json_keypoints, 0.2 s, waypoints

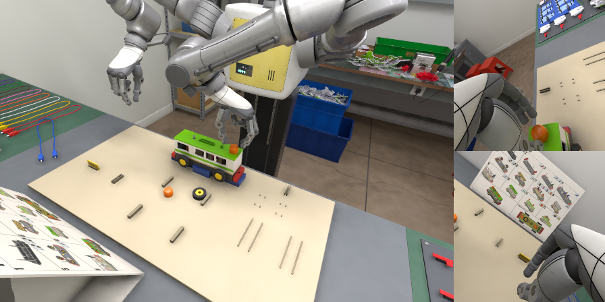R 471 -263 185, 0 0 -100, 100 0 0, 3, tips 16 37 134, 17 65 135, 7 47 80, -11 44 71. L 451 80 147, 1 0 -100, 39 -92 0, 33, tips 15 -26 134, 25 -75 135, 7 -75 135, -11 -43 71. Base. Camera 943 293 505, -73 -35 -59, -47 88 6
{"right": {"points": [470.3, -262.6, 304.7, 459.4, -262.9, 184.7, 482.0, -263.0, 184.8], "thumb": [16.3, 37.0, 133.8], "index": [17.0, 64.7, 135.2], "middle": [7.1, 46.8, 79.9], "ring": [-10.6, 43.5, 70.8]}, "left": {"points": [449.9, 80.0, 267.1, 460.9, 55.8, 147.1, 440.2, 104.4, 147.1], "thumb": [14.5, -26.0, 134.1], "index": [25.2, -75.0, 135.1], "middle": [6.7, -75.1, 135.4], "ring": [-10.7, -43.5, 71.0]}, "base": [0.0, 0.0, 0.000]}

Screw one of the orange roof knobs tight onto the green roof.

{"right": {"points": [470.5, -262.6, 304.6, 459.4, -262.9, 184.5, 482.1, -263.0, 184.6], "thumb": [16.7, 37.1, 133.8], "index": [16.9, 64.6, 135.2], "middle": [7.0, 46.8, 79.8], "ring": [-10.6, 43.7, 70.5]}, "left": {"points": [451.3, 81.2, 266.3, 471.1, 63.7, 146.3, 430.6, 98.2, 146.4], "thumb": [14.4, -26.1, 134.1], "middle": [6.8, -74.6, 134.9], "ring": [-10.7, -43.5, 71.1]}, "base": [0.0, 0.1, 0.000]}
